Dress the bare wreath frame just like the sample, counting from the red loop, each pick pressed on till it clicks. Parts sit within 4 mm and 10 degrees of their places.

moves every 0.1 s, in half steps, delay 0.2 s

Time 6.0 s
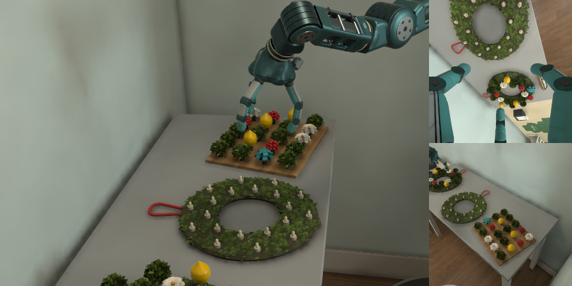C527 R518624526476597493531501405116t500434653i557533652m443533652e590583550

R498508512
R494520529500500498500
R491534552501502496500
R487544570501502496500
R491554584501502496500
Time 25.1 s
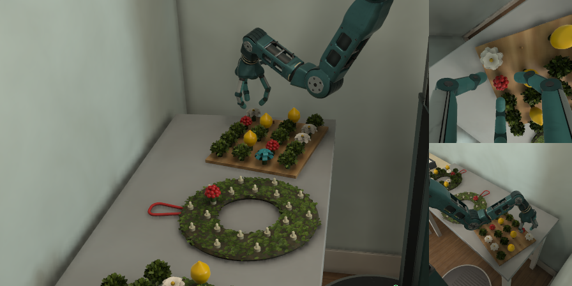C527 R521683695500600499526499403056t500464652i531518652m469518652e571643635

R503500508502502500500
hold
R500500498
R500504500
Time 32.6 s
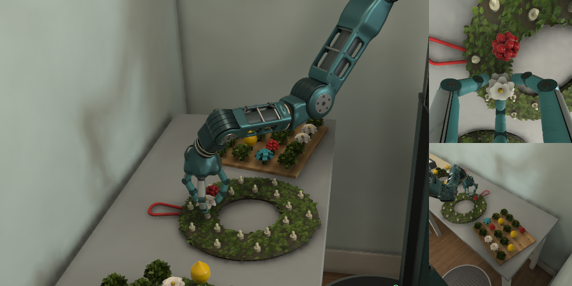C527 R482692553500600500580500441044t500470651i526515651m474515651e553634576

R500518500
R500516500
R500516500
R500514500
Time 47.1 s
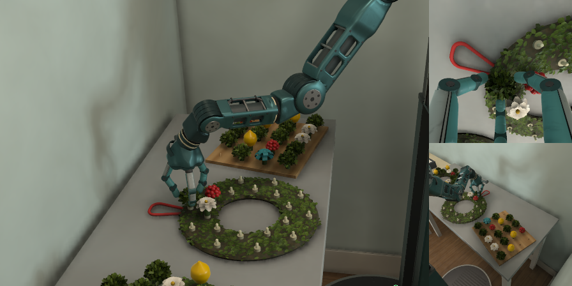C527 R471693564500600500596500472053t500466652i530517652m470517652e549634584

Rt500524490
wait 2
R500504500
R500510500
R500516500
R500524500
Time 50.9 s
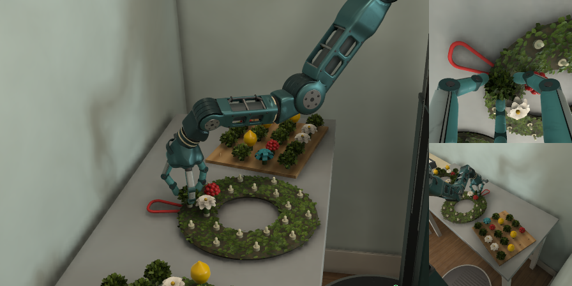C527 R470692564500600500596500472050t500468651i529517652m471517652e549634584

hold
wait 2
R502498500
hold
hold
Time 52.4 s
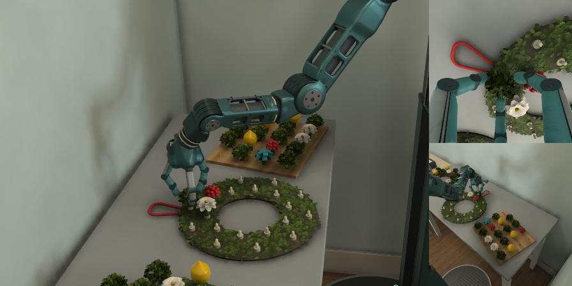C527 R471691564500600500596500472055t500465652i531518652m469518652e549634584

R524462574500510500500i502501500m498501500
R531478597500512498500t500498500
R534492611500514498500
R534498611500514500500
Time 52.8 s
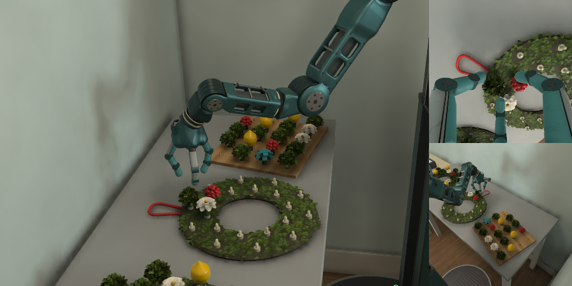C527 R474682576499600500594501467060t500462652i533519652m467519652e552638588

R536502610502516500500
R536500608502516498500
R534500609502514498500
R532500609500514500500
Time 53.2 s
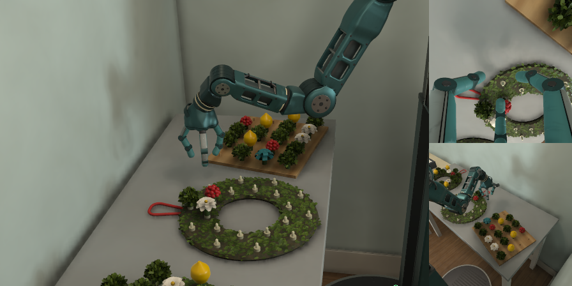C527 R482681599499600500590500457061t500461652i534519652m467519652e560644598

R534502609500516500500t500499501
R536500608500516500500
R534500609502514500500
R534502609502514500500
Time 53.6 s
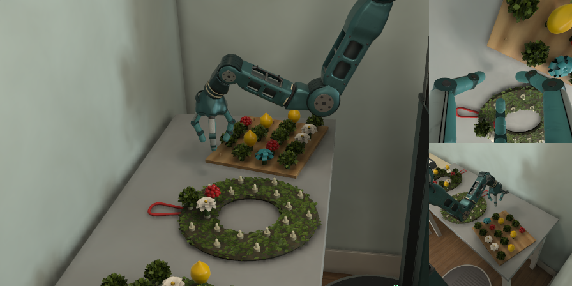C527 R489682622500600499585500447062t500461652i534519652m467519652e565647606

R531504603502514500500
R530508593500512500500
R524510576500510498500
R517508556502508500500
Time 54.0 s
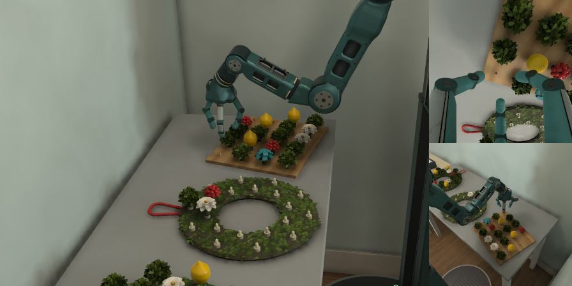C527 R496682644499600500579500439062t500460653i534519652m467519652e569648613

R508504531502504500500
hold
hold
hold
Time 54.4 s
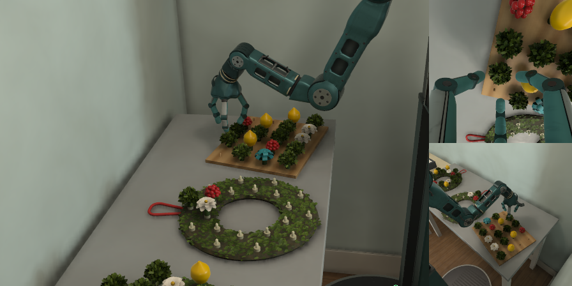C527 R499684654500600500576500435062t500460653i534519652m467519652e570648617

hold
hold
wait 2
R500518498
R500536500
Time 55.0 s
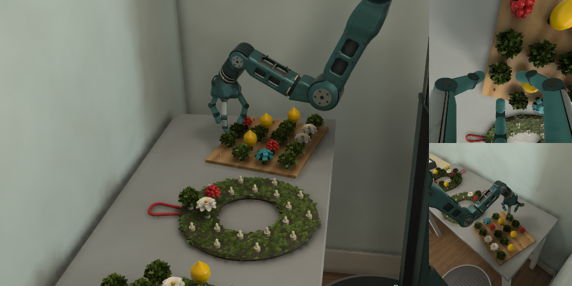C527 R499684654500600500576500435062t500460653i534519652m467519652e570648617

R500548500
R500550500
R500542500
R500528500
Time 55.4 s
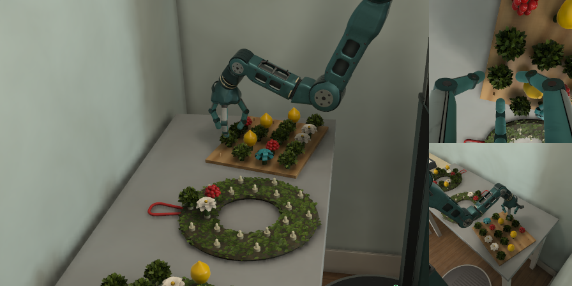C527 R499690654500600500576500435062t500460653i534519652m467519652e571648617

R500514500
hold
hold
hold
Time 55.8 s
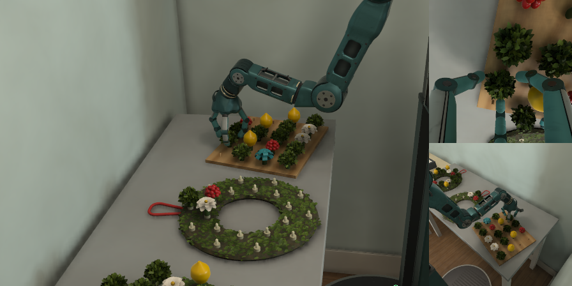C527 R499696653500600500576500435062t500460653i534519652m467519652e572649616

Rt500506500i496498501m504498501
hold
Rt500506499i496498500m504498500
Rt500506500i495497500m505497500
Rt500506499i493496498m507496498
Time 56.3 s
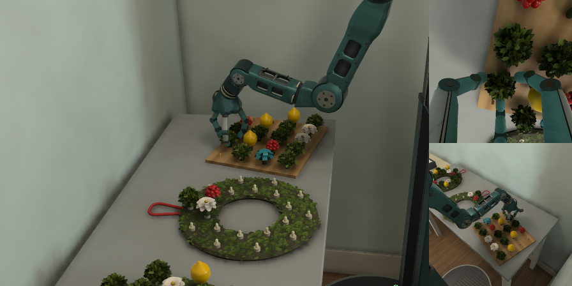C527 R499696653500600500576500435055t500465653i531518653m469518653e572649616

Rt500515495i480489492m520489492
Rt500525489i469482484m531482484
Rt500527488i467481482m533481482
R500494500
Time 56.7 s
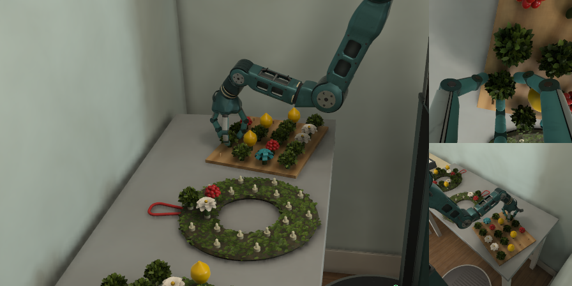C527 R499696653500600500576500435051t500467653i530517652m471517652e572649616

R500482500
R500466498
R499454496
R496444482500502500500
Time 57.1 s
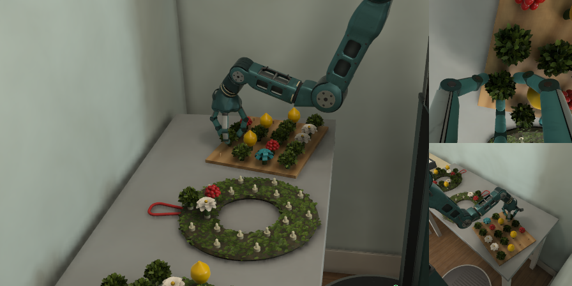C527 R499694653500600500576500435050t500468652i529517652m471517652e572649616

R491436463500504500500
R486438439500506500500
R482450420500508500500
R478466404500510498500
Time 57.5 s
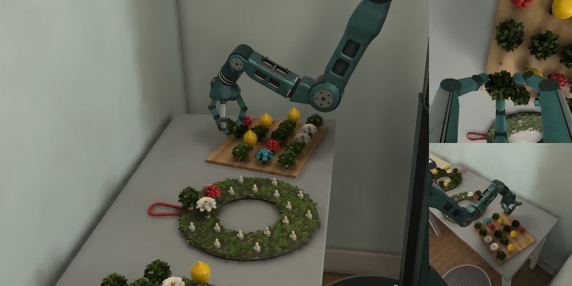C527 R498682648499600500575500434050t500468652i529517652m471517652e570648616

R477478398500510498500
R475490396500510500500
R475496396498510500500
R477500396498512500500
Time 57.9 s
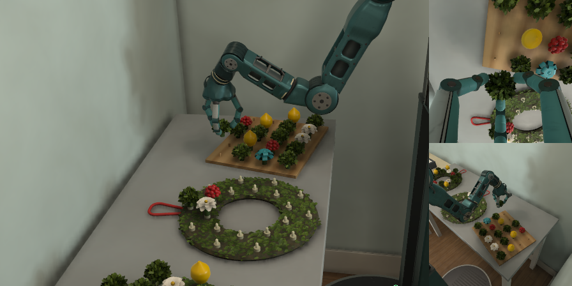C527 R493675628500600501570501429050t500468652i529517652m471517652e565647609

R477500396500512500500
R477500398500510498500
R477500402498508498500
R479500414498508500500
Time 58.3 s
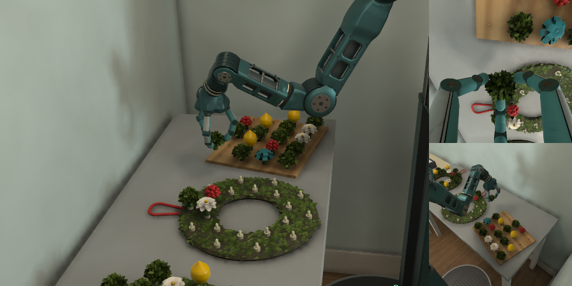C527 R488675607500600501564501423050t500468652i529517652m471517652e561644601

R485498429500508500500
R489498445500506500500
R491500459498504500500
R493500475
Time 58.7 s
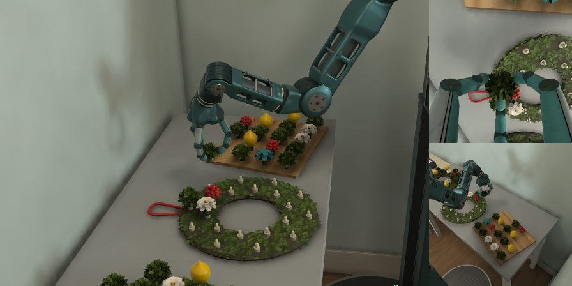C527 R484675590500600500559500420050t500468652i529517652m471517652e555640592

R496500488
hold
hold
hold
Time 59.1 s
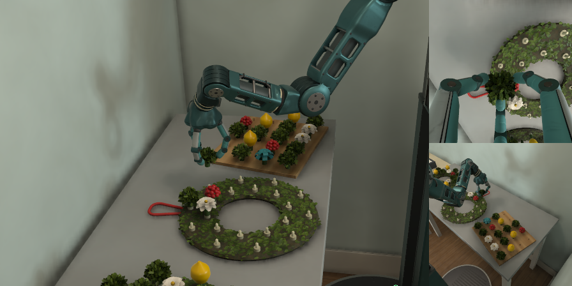C527 R483675585500600500558500419050t500468652i529517652m471517652e553639589

R500520502
R501542504
R502556504
R500558502
R500548502
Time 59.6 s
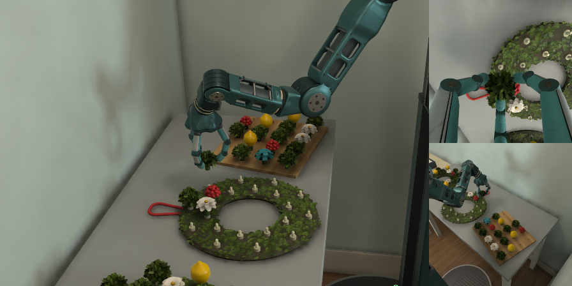C527 R483680585500600499559499419050t500468652i529517652m471517652e555640590

R500536500
R500526500
R500520500
R500510500
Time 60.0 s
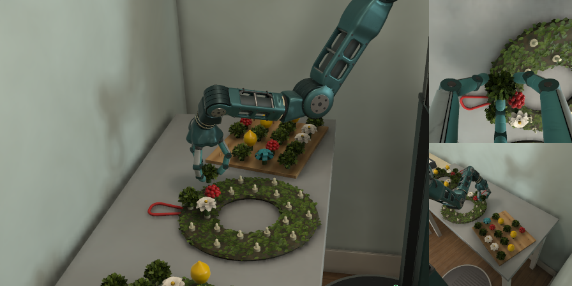C527 R483689585500600499558499419050t500468652i529517652m471517652e556641591

Ri468482483m533483483
Ri467482483m533483483
Ri467482483m533483483
R500502500i467482483m533483483
R500510500i467483483m533483483
R500518500i467483483m533483483
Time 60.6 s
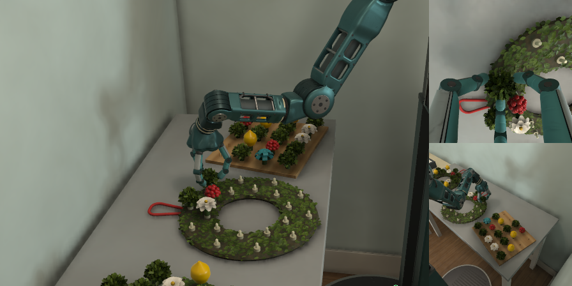C527 R483692585500600499558499419050t500468652i529517652m471517652e556641591

R500518500i467483483m533483483
R502518500t500525489i467483483m533483483
Ri467483483m533483483
R500516502i468483484m533483483
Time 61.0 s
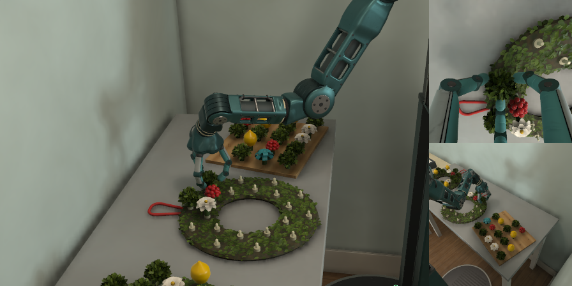C527 R483694585500600499559500419050t500468652i529517652m471517652e556641591

R500510502i468483484m533483483
R500504502i468483484m533483483
R500500502i468483483m533483482
R500496502i468483483m533483482
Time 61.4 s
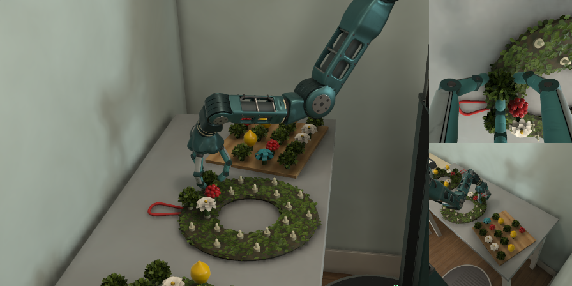C527 R483694585499600499559500419050t500468652i529517652m471517652e556641591

R500494502i468483483m533483482
Ri468483483m533483482
Ri468483483m533483482
Ri468483483m533483482
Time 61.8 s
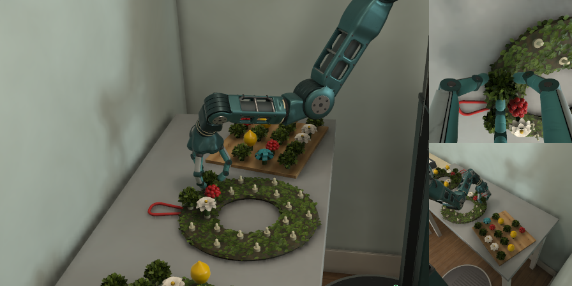C527 R483694585500600499559499419050t500468652i529517652m471517652e557641591

R500496500t500520493i475487489m526487489
Rt500507498i491495497m509495497
R500500500t500499500i501500500m499500500
Rt500499500
R500498500t500499500i501501500m499501500
R500484500t500498500i501501500m499501500
R500466502t500496500i503502500m497502500
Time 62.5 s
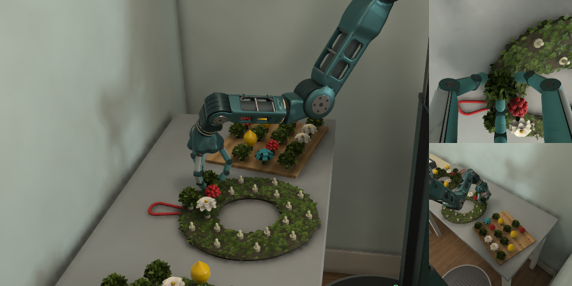C527 R483693585500600499558500419055t500466653i531518652m469518653e557641591

R504452514
R510448533i501501500
R520460564502498500500t500499500
R526478589
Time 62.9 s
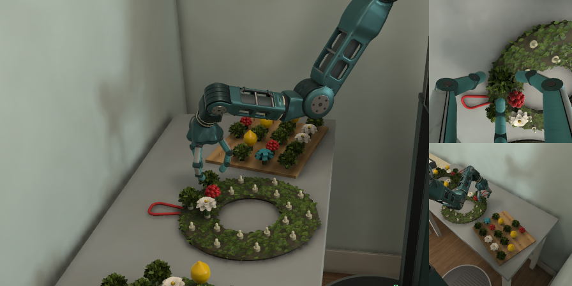C527 R484686587500600499559500419061t500462653i534520652m467519653e556641591

R529492603500496500500
R530498605
R530500605500496498500
R530500605502496498500
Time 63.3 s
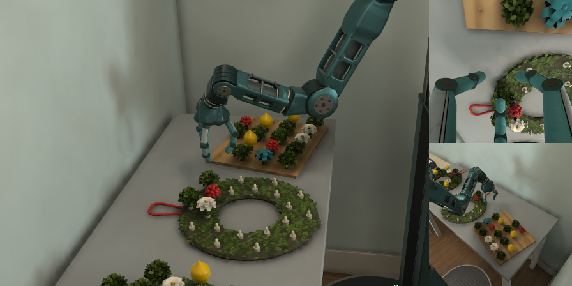C527 R490681609499600499560500420062t500461653i534520652m466520653e563646601

R530500605502496500500
R529500603
R530502605500496500500
R530500605
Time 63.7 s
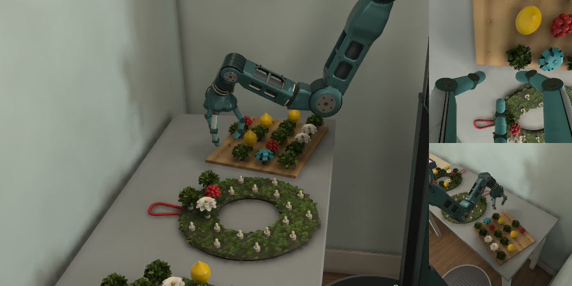C527 R495681628500600500562500422062t500461653i534520652m466520653e567647607

R530500605502496500500
R529502603502496500500
R526506595500496500500
R525508585
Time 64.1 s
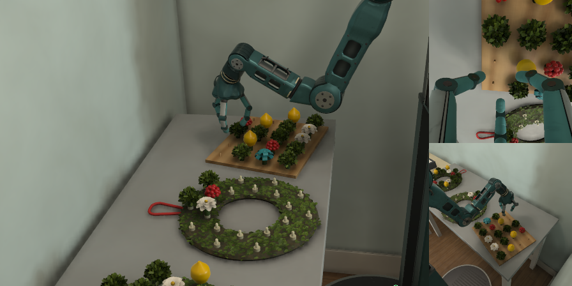C527 R502682650500600500565500424062t500461653i534520652m466520653e570648614

R521508570502498500500
R515508553502498502500
R508504529
hold
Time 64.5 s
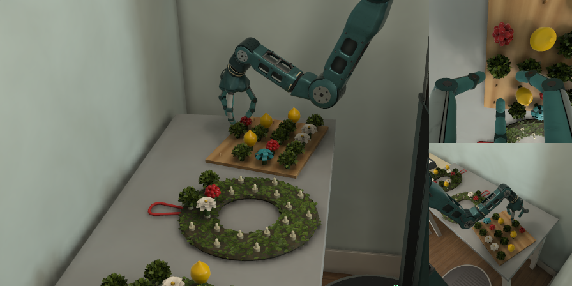C527 R507683667500600500566500425062t500461653i534520652m466520653e571647621

hold
hold
R498518500
R498536502
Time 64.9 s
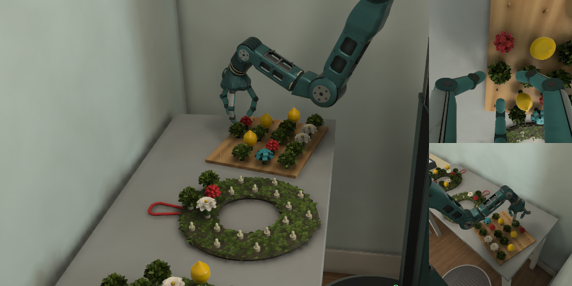C527 R507683669500600500566500425062t500461653i534520652m466520653e572647622

R500550500
R500550500500500500500
R500540500
R500528500
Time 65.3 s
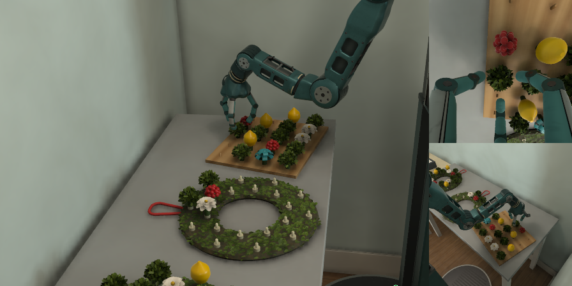C527 R507691669500600500566500425062t500461653i534520652m466520653e573648622

R500514500
R500506500
hold
hold
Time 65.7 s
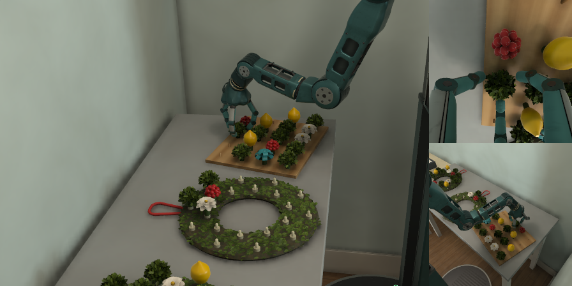C527 R507696669500600500566500425062t500461653i534520652m466520653e574648621

Rt500503500i498499500m503498500
Rt500505500i496498500m505497500
Rt500505500i496498500
Rt500505500i496498500m505497500
Rt500505499i494497499m506496498
Rt500515495i482490493m519489492
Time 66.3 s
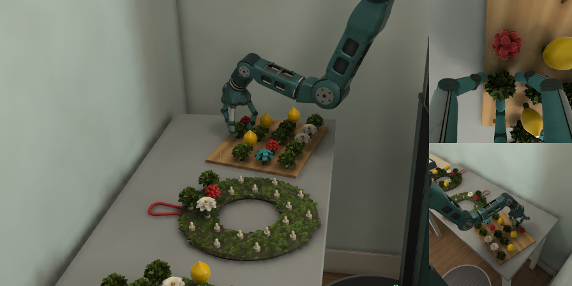C527 R507696669500600500566500425055t500465653i531518653m469518653e574648621

Rt500524490i471483486m530483485
Rt500526488i468481482m532481482
R500498500i468482483
R500486500t500525489
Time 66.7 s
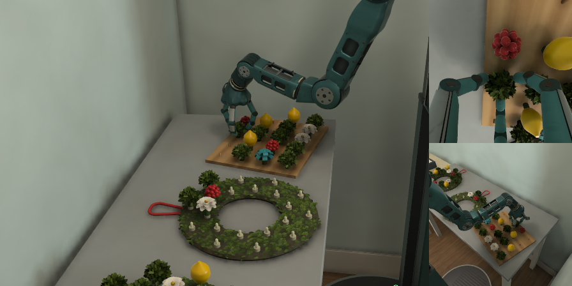C527 R507696669500600500566500425051t500467652i530517652m471517652e574648621

R500472500
R499458496
R498446488
R496436466500498498500
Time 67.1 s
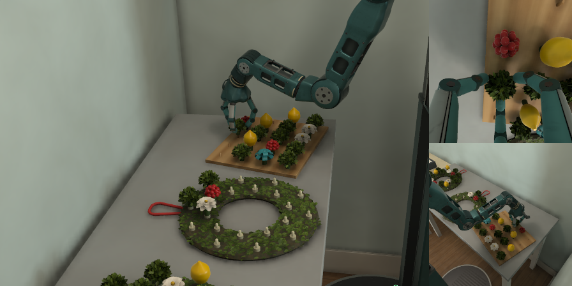C527 R507692669500600500566500425050t500468652i529517652m471517652e574648621

R491434445500496498500
R488444419500494500500
R486460403500492500500
R486478393498492500500
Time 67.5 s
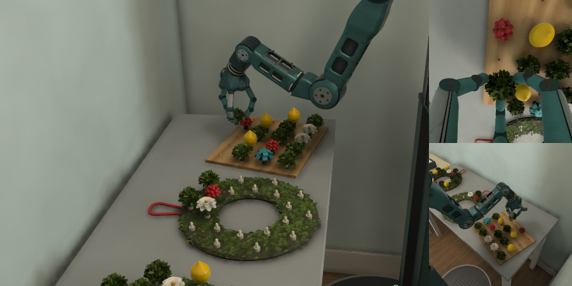C527 R505678658500600500568501427050t500468652i529517652m471517652e571648619

R486488391498492498500
R486496391500492498500
R484498391500494500500
R484500391498494500500
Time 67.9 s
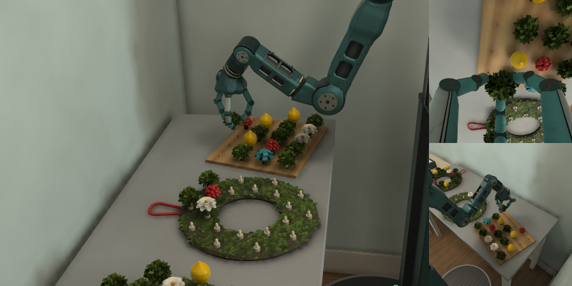C527 R503675639500600500572500430050t500468652i529517652m471517652e571649613

R484500389498492500500
R484500391498492500500
R486500391500492500500
R486500391500492500500
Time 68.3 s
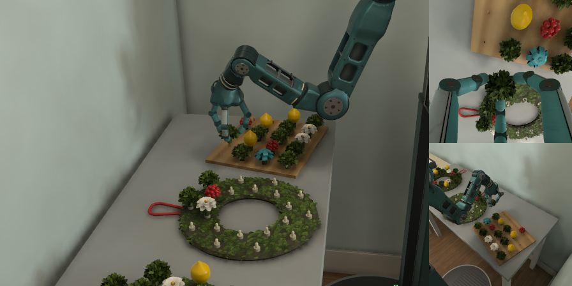C527 R499675616500600500575501434050t500468652i529517652m471517652e571649605

R484500391498492498500
R484500389498492498500
R484500389498492500500
R486500391500494500500
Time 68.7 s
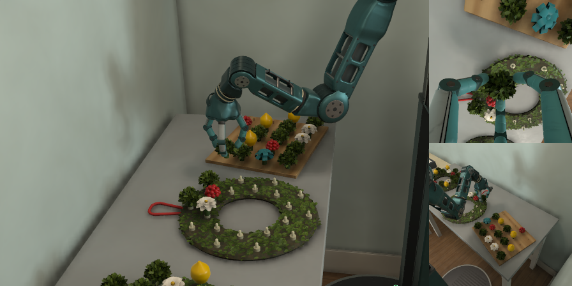C527 R496675590500600500579500439050t500468652i529517652m471517652e566647595

R486500391500494500500
R484498391498492500500
R484498391498492500500
R484498395498492500500
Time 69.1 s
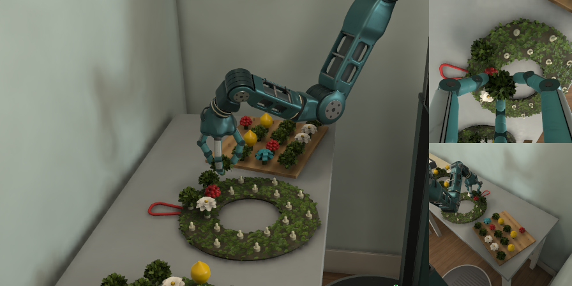C527 R493675569500600501582500443050t500468652i529517652m471517652e563644587

R485500399498492500500
R489500415
R491500433500496502500
R493498448500496502500
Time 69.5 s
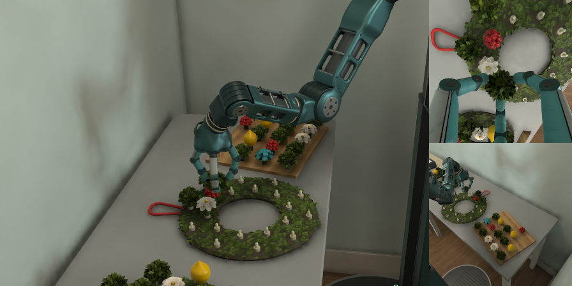C527 R490675548501600500585500447050t500468652i529517652m471517652e557637575

R495498462
R497498480
hold
hold
